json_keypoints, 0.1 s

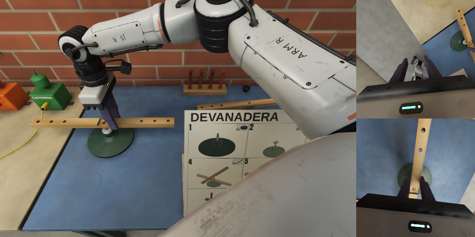R 550 -40 98, 0 0 -100, -85 52 0, 29. L 381 330 345, 0 0 -100, 53 -85 0, 54. Base. Head -31 48. Camera 138 -41 507, 57 -34 -74, -52 -86 0
{"right": {"points": [550.8, -39.9, 217.5, 571.3, -53.0, 97.4, 529.2, -27.4, 97.6]}, "left": {"points": [380.2, 329.8, 464.7, 400.4, 298.1, 344.8, 360.8, 361.1, 344.6]}, "base": [0.0, 0.0, 0.000], "head": [-0.542, 0.839]}

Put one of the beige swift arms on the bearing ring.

{"right": {"points": [550.6, -40.2, 202.5, 558.8, -45.4, 82.5, 541.6, -35.0, 82.5]}, "left": {"points": [380.0, 329.9, 464.5, 400.2, 298.3, 344.6, 360.6, 361.3, 344.4]}}
